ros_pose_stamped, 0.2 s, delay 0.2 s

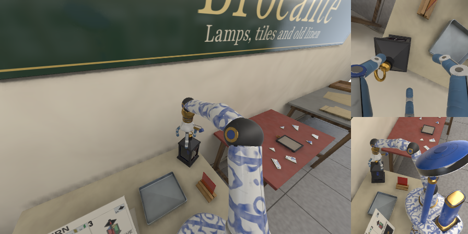R 563 181 273, 0 0 -100, -58 81 0, 110, tips 0 -64 146, 54 31 147, -54 31 147. Base. Camera 27 165 826, 80 13 -58, 16 -99 0
pose: {position: {x: 0.5628, y: 0.1806, z: 0.2728}, orientation: {x: -0.307, y: 0.952, z: 0.001, w: 0.000}}
gripper: {position: 0.1097}
thumb: {thumb_x: 0.0000, thumb_y: -0.0639, thumb_z: 0.1464}
index: {index_x: 0.0540, index_y: 0.0311, index_z: 0.1470}
middle: {middle_x: -0.0540, middle_y: 0.0312, middle_z: 0.1469}
base: {forward: 0.0000, left: 0.0000, turn_left: 0.000}

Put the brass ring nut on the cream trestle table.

pose: {position: {x: 0.5704, y: 0.1780, z: 0.2717}, orientation: {x: -0.265, y: 0.964, z: 0.001, w: 0.000}}
gripper: {position: 0.0917}
thumb: {thumb_x: 0.0000, thumb_y: -0.0509, thumb_z: 0.1464}
index: {index_x: 0.0450, index_y: 0.0261, index_z: 0.1470}
middle: {middle_x: -0.0450, middle_y: 0.0262, middle_z: 0.1469}
base: {forward: 0.0000, left: 0.0001, turn_left: 0.000}
